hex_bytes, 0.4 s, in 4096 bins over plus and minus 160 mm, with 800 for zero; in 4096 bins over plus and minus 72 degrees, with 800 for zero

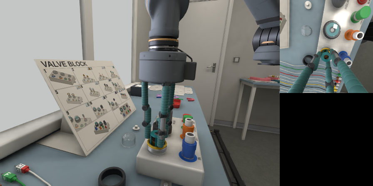R 51 178 313, 1 100 0, 79 -1 61, 37. Camera 269, 1 22 97, 100 -3 0

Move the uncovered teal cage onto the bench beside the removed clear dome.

8067F775E800800800C43
